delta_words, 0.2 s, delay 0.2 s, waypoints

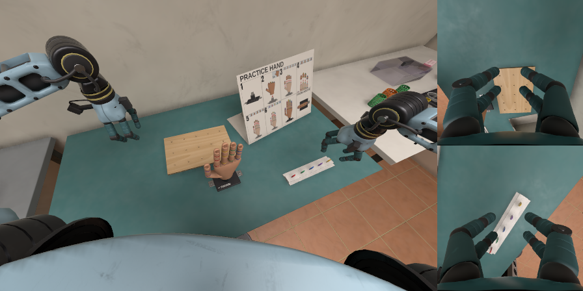R 420 446 277, 10 98 14, 81 0 -59, 45, tips 19 -31 131, 19 31 131, -19 31 131, -19 -31 131. L -283 365 297, 1 100 0, -21 1 98, 33, tips 19 24 131, 19 -25 131, -19 -24 131, -19 24 131. Base. Camera 566, 0 83 55, 100 0 0

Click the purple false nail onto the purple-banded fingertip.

R right 12 down 31 near 1 tipaway 2 cw 27 tipright 2 close 1t500499500i500501500m500501500r500500500 L left 4 down 2 away 1 tipaway 0 open 1i500500500m500500500r500499500 B500500500
